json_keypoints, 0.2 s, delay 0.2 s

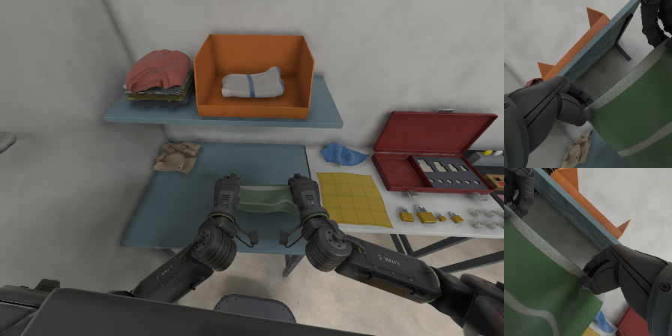R 437 -71 1007, 65 15 -74, 73 17 67, 2, tips 13 36 102, 17 50 105, 4 51 106, -11 44 102, -23 46 92. L 418 90 1005, 67 2 -74, -74 -2 -67, 2, tips 14 -37 102, 18 -51 105, 4 -52 105, -11 -45 102, -23 -47 92. Base. Head 7 50. Camera 129 9 1455, 63 8 -77, 12 -99 0
{"right": {"points": [358.5, -89.1, 1096.1, 428.8, -73.1, 999.5, 444.6, -69.5, 1014.1], "thumb": [13.3, 36.3, 102.0], "index": [17.4, 50.4, 105.4], "middle": [3.8, 50.9, 105.6], "ring": [-10.6, 43.9, 102.4], "little": [-22.9, 46.2, 92.1]}, "left": {"points": [337.4, 87.4, 1094.6, 409.6, 89.8, 998.2, 425.8, 90.2, 1012.8], "thumb": [13.5, -36.7, 102.1], "index": [18.1, -50.7, 105.4], "middle": [3.7, -51.5, 105.2], "ring": [-10.7, -45.3, 101.8], "little": [-23.1, -46.7, 91.9]}, "base": [0.0, 0.0, 0.000], "head": [0.122, 0.880]}

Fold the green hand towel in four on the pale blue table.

{"right": {"points": [357.9, -89.2, 1096.2, 428.8, -73.0, 1000.2, 443.3, -69.8, 1013.5], "thumb": [14.5, 46.6, 97.5], "index": [17.2, 40.4, 101.9], "middle": [3.9, 44.9, 103.0], "ring": [-10.6, 44.3, 102.4], "little": [-22.8, 46.1, 92.1]}, "left": {"points": [336.7, 87.5, 1094.5, 409.7, 89.9, 998.7, 424.5, 90.2, 1012.1], "thumb": [14.2, -47.1, 97.7], "index": [17.4, -41.0, 101.8], "middle": [3.2, -47.0, 103.1], "ring": [-10.7, -46.0, 101.7], "little": [-23.1, -46.6, 91.9]}, "base": [-0.1, 0.0, 0.000], "head": [0.123, 0.879]}
